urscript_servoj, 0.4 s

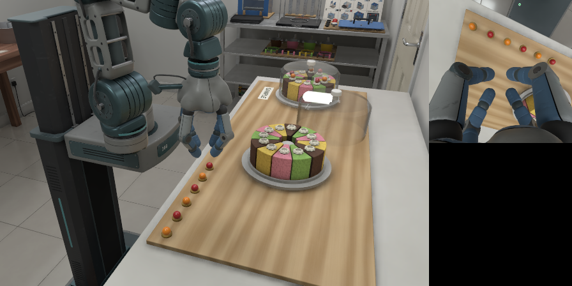R joints 62 -46 -15 123 -1 72 -83, 378 -212 187, 0 0 -100, 38 93 1, 34, tips 0 -26 158, 27 0 158, 0 26 158, -26 0 158. Torso joints 586. Base. Camera 622 -848 574, -29 82 -49, 94 33 0
servoj([1.0835, -0.8068, -0.2690, 2.1435, -0.0175, 1.2647, -1.4463])
rq_move(201)
set_thumb([0.000, -0.026, 0.158])
set_index([0.027, 0.000, 0.158])
set_middle([0.000, 0.026, 0.158])
set_ring([-0.026, 0.000, 0.158])
set_torso([0.586])
set_base([0.000, 0.000, 0.0000])

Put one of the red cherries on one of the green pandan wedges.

servoj([1.1506, -0.7784, -0.3049, 2.1722, 0.0119, 1.2710, -1.4569])
rq_move(202)
set_index([0.026, 0.000, 0.158])
set_middle([0.000, 0.026, 0.157])
set_ring([-0.026, 0.000, 0.157])
set_base([0.000, 0.000, 0.0002])
